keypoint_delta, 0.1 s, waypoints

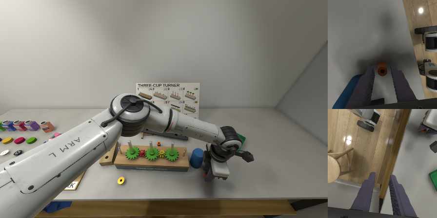R 379 242 52, 0 100 0, -12 0 99, 30. L 196 541 211, -1 100 0, -14 0 -99, 35. Base. Head 10 38. Camera 571, 0 61 79, 100 0 0

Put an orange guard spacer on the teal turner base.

R500500500501500500500500500 L499499500507501535497501466 B500500500 E499500
